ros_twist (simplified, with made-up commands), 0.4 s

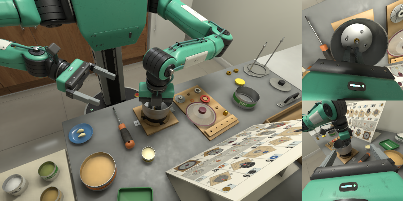R 510 -167 182, 63 73 -26, 76 -65 0, 110. L 579 -18 70, 0 0 -100, 45 89 0, 15. Base. Camera 906 -230 550, -58 35 -74, 46 89 6

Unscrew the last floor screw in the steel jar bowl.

right_twist: {linear: {x: 0.000, y: 0.000, z: 0.000}, angular: {x: 0.00, y: 0.00, z: 0.00}}
right_gripper: {position: 0.110}
left_twist: {linear: {x: 0.000, y: 0.000, z: 0.004}, angular: {x: 0.00, y: 0.00, z: -1.91}}
left_gripper: {position: 0.015}
cmd_vel: {linear: {x: 0.000, y: 0.000}, angular: {z: 0.000}}
